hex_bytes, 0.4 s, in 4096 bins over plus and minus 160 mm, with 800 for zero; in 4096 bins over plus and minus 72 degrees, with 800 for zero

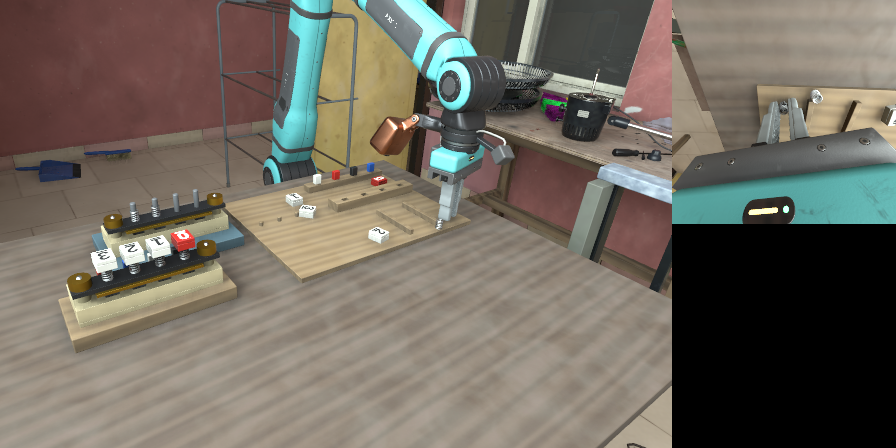R 220 377 781, 0 100 0, -64 0 -77, 13. Camera 402, 2 47 88, 100 -5 0

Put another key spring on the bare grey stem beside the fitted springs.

7AF8747498037FC7CEE92
